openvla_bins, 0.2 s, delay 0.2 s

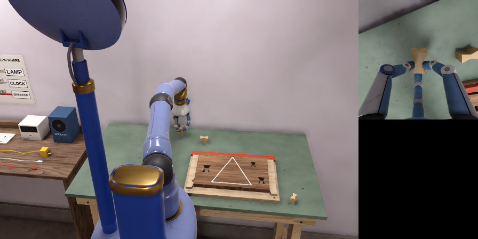R 7 45 1877, 2 86 51, 54 42 -73, 17, tips 0 -16 145, 14 9 145, -14 8 145. Base. Camera 1051, -3 -86 -50

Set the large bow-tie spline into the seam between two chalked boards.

139 135 96 143 123 118 3 128 128 128 128 128 128 128 128 128 128 128 128
